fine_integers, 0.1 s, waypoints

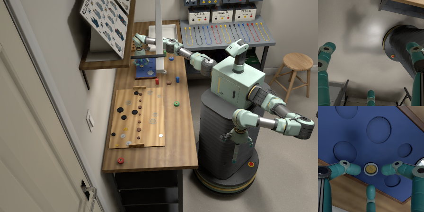R 157 -835 42, -1 0 -100, 59 81 -1, 43, tips 0 -29 133, 26 15 132, -26 15 132. L 404 303 213, 0 0 -100, 0 -100 0, 142, tips 0 82 147, 71 -41 147, -71 -41 147. Base. Camera 1246 760 1451, -43 -56 -71, -75 66 -6
15672,-83525,4168,-9671,-29798,64,4325,0,-2950,13267,2554,1459,13243,-2609,1474,13250,40384,30345,21285,-31396,-20,29,14210,0,8200,14657,7109,-4104,14653,-7109,-4104,14653,0,0,0

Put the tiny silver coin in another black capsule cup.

15861,-83238,5578,-9668,-29797,66,3814,0,-2750,13267,2154,1259,13243,-2209,1274,13250,40439,30380,21252,-31395,-20,29,14210,0,8202,14656,7109,-4105,14653,-7109,-4104,14653,-1,40,12
